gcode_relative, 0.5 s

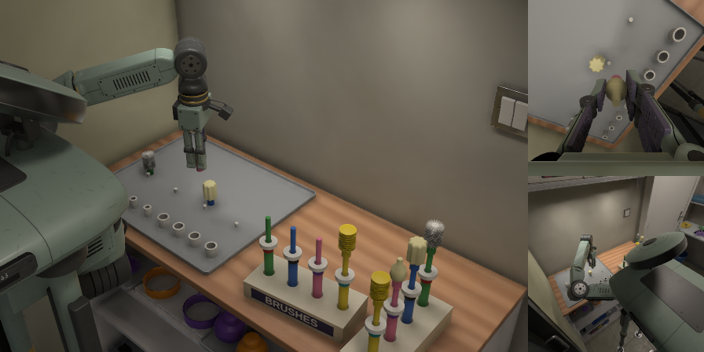R 597 102 169, 0 0 -100, -88 -47 0, 26. Base. Camera -240 -874 993, 60 56 -57, 67 -74 -2

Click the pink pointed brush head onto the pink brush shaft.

G91 G1 X-4.9 Y-116.6 Z23.4 A0.0 B0.0 C0.0 S0.0
